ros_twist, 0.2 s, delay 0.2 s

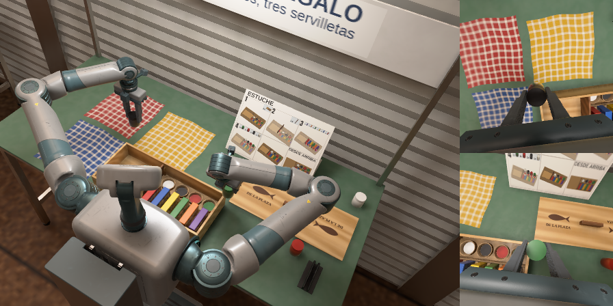R 485 -81 156, 38 -1 -93, -1 -100 1, 47. L 568 441 178, 0 0 -100, 0 -100 0, 47. Base. Camera -314 -412 1390, 59 26 -77, 49 -87 8

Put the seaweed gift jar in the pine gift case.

right_twist: {linear: {x: -0.042, y: 0.074, z: -0.050}, angular: {x: 0.00, y: 0.00, z: 0.00}}
right_gripper: {position: 0.041}
left_twist: {linear: {x: 0.000, y: 0.000, z: 0.000}, angular: {x: 0.00, y: 0.00, z: 0.00}}
left_gripper: {position: 0.041}
cmd_vel: {linear: {x: 0.000, y: 0.000}, angular: {z: 0.00}}
